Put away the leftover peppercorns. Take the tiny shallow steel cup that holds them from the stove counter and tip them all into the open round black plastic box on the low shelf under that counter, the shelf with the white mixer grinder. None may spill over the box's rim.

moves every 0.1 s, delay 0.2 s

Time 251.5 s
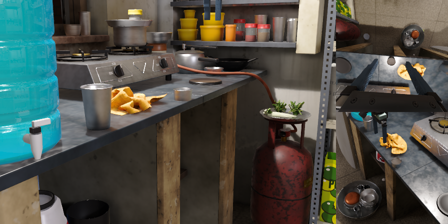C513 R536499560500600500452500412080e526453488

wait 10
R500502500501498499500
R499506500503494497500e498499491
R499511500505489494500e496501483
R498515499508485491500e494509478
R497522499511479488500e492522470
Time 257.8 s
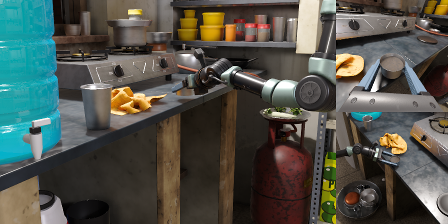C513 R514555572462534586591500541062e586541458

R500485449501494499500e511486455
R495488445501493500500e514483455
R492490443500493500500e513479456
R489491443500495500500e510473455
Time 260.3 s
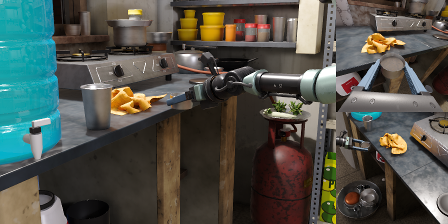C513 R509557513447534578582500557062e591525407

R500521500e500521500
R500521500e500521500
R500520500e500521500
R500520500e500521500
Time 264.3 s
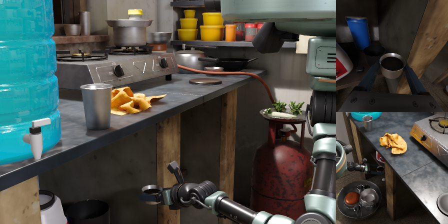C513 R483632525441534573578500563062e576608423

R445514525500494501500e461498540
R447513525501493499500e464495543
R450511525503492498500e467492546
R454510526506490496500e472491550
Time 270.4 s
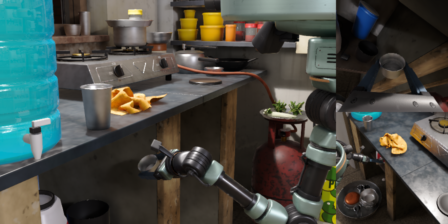C513 R487606521448534578560450562062e584625467

R535455496489519520500
R530450508494515513500
R526447520498512507500
R522446528500511502500
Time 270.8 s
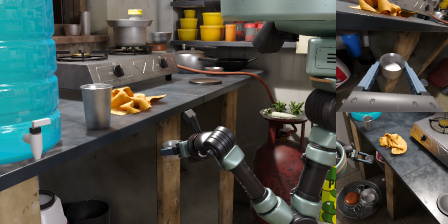C513 R505589514459534585589494546062e580624464

R518451535500508500500
R515459543500505500500
R512467551
R508474557
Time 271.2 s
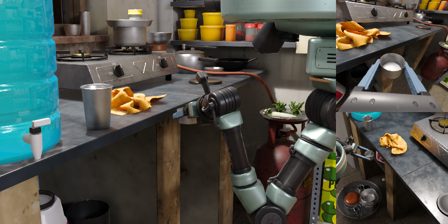C513 R514568523470535589595500532062e558615461

R505480560501499500500
R501486560501497500500
R492495555501495501500
R485504549501494501500
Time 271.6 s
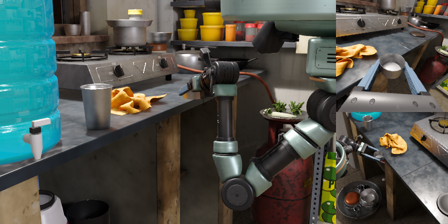C513 R519554550472535589595500530062e543604472

R482512537501494500500
R482517525501495500500
R487518514
R493515506500499500500
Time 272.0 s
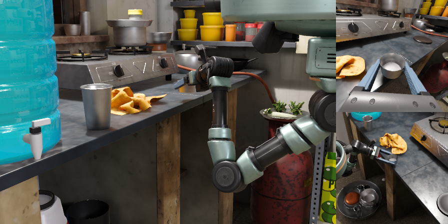C513 R514554571465534587593500537062e542600482

R496510502
R498506500
R499503500
hold
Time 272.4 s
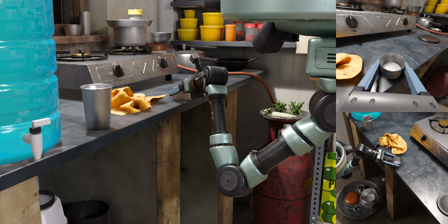C513 R511561575463534586592500539062e545603482

hold
hold
R500500500500500500518
hold
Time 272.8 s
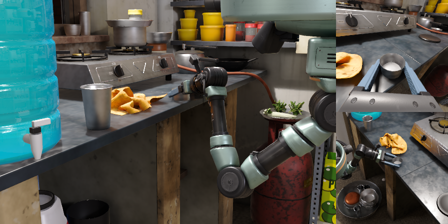C513 R510561575463534586592500539062e545604482

hold
hold
R501499498
R502496495
R504490490
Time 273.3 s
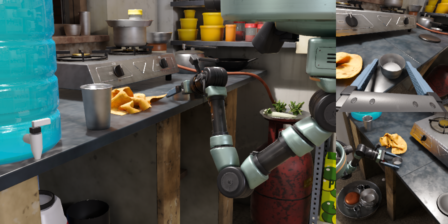C513 R510561575463534586592500539080e545604482

R507483484
R509477478
R511473474
R511472473
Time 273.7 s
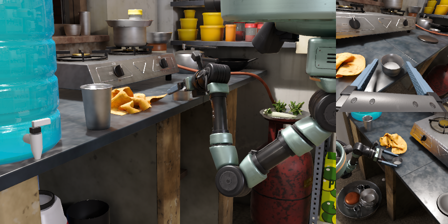C513 R512557571463534586592500540080e543602481

R511474476
R509479481
R506487487
R503493493
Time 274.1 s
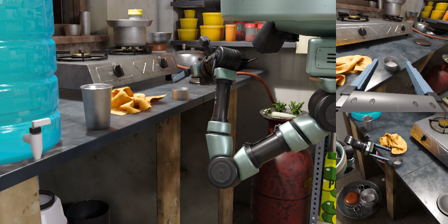C513 R517546561463534586592500540080e537594479

hold
hold
hold
hold
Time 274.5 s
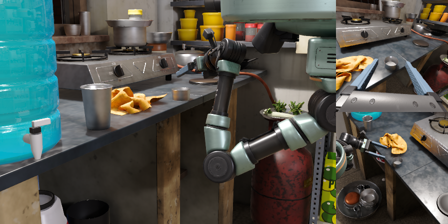C513 R519541556463534586592500540080e535591479

hold
hold
hold
hold
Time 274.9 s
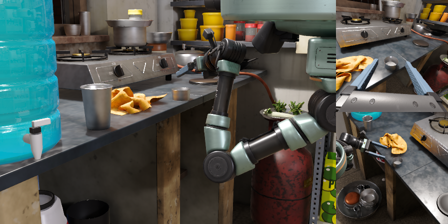C513 R519541556463534586592500539080e535591479

hold
hold
hold
hold
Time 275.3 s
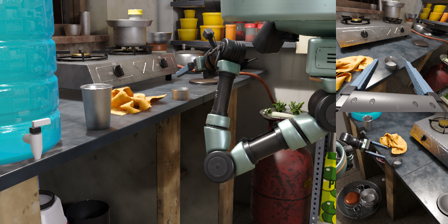C513 R519541556463534586592500539080e535591479

done
